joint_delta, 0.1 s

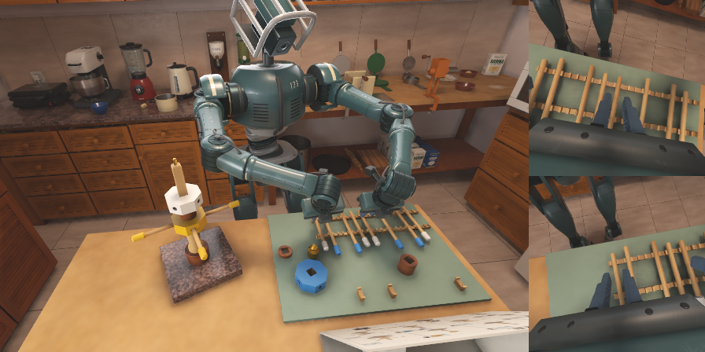R joints 84 9 -96 63 -63 87 -118, 451 16 69, -46 21 -87, 21 97 12, 21. L joints 84 21 -96 60 -77 106 -152, 485 168 67, -48 10 -87, 22 98 0, 21. Torso joints 438. Base. Camera 1004 -323 655, -79 24 -56, 31 95 -3

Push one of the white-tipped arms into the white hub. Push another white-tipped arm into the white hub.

R479492493484488485486500 L479496494489488480490500 B500500500
